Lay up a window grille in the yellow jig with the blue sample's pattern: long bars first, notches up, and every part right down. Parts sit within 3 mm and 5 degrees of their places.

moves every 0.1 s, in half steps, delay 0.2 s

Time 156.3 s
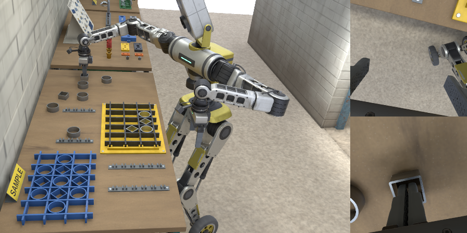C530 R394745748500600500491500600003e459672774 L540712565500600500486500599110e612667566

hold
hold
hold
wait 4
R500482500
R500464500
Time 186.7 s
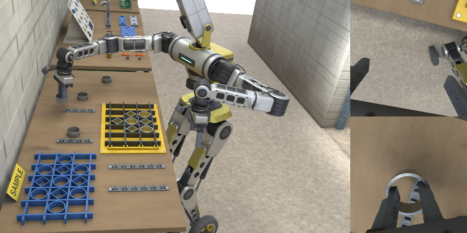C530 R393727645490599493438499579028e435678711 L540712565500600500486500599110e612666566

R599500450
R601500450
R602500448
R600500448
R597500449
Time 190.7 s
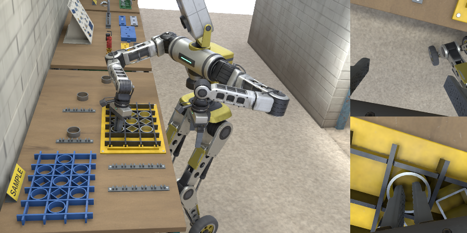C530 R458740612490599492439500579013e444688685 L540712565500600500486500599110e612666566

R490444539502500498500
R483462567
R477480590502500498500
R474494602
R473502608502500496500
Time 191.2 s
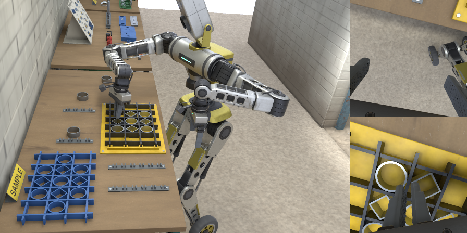C530 R455727625491599493439500579010e438683697 L540712565500600500486500599110e612666566

R473502608e483492611
R473502608
R475502608504500498500
R475502610504500496500
R473500608
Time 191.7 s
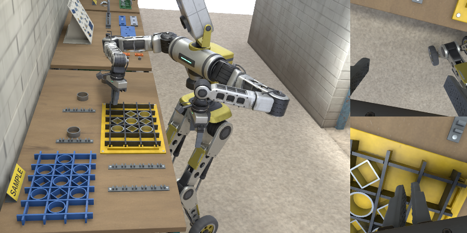C530 R448727654493600494439500579010e435682726 L540712565500600500486500599110e612667566

R471500608502500496500
R473500608
R473500608502500498500
R473500608502500498500
R473500608502500498500
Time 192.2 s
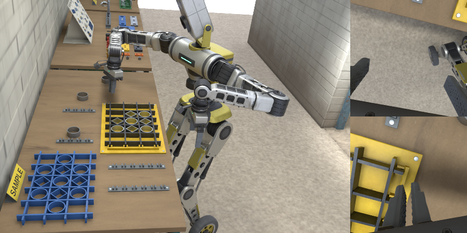C530 R441727682495600496439500579010e444677757 L540712565500600500486500599110e612667566

R473500608502500496500
R473500610
R473500610504500498500
R473502608504500498500
R471502608502500498500e570474543
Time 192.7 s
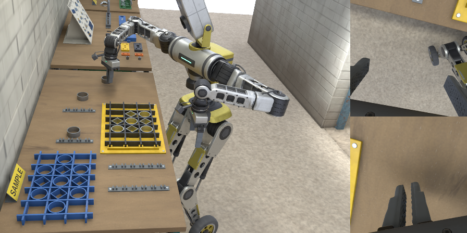C530 R434727712497600498439500579010e464668779 L540712565500600500486500599110e612667566

R473500610502500498500e569478537
R473500606502500498500e558484528
R477500592502500498500
R481502574502500498500
R489510547
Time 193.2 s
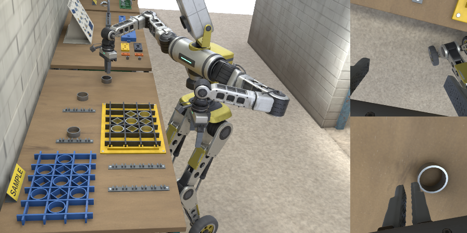C530 R427728739499600499439500579010e480663788 L540712565500600500486500599110e612666566

R496516522
R499514506
hold
hold
hold
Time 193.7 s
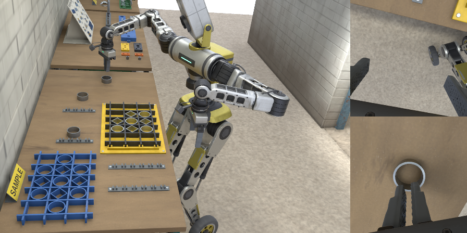C530 R426730746500600500439500579010e483662788 L540712565500600500486500599110e612666566

R498518500
R498538500500498500500
R498556500
R500562500
R500552500
R500536500
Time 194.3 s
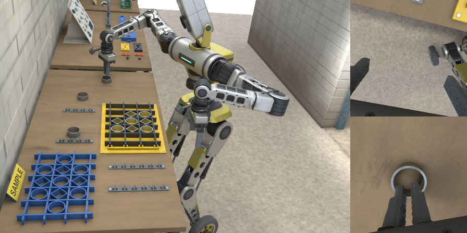C530 R425739746500600500438500579010e480662787 L540712565500600500486500599110e612666566

R500518500
R500504500500500500521
R500500500
hold
hold
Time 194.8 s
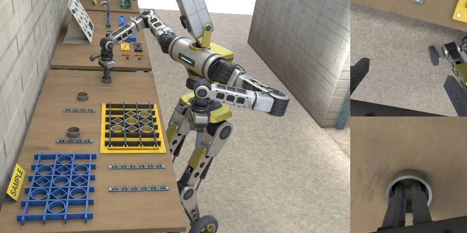C530 R425746746500600500438500579028e478663787 L540712565500600500486500599110e612666566

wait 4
R500482500
R500464500
R500446498e517502508
R503440492
R511438475
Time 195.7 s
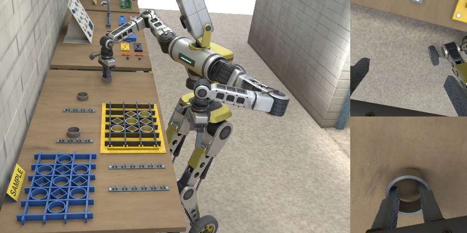C530 R425741746500600500438500579028e480662787 L540712565500600500486500599110e612666566

R520444456
R533464431
R541486414
R546498406
R546500402
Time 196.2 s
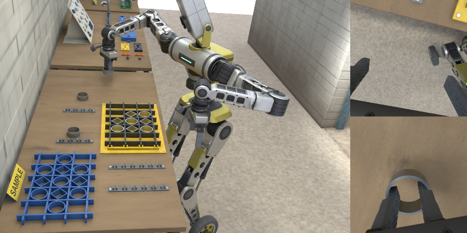C530 R431728734500600500438500579028e478663787 L540712565500600500486500599110e612666566

R546500400
R546500398
R548498400
R548498400
R548500400
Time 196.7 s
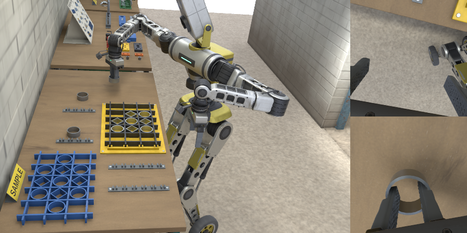C530 R443728708500600500438500578028e460670776 L540712565500600500486500599110e612666566

R550500402e425532404
R552500403500502500500
R556498405
R555500407
R553502413
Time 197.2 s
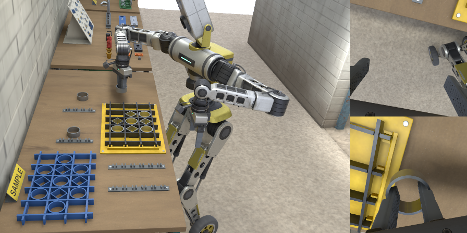C530 R456728682500600500438500579028e441680749 L540712565500600500486500599110e612666566

R543510430
R531520449
R515532473
R505536492
R500524500
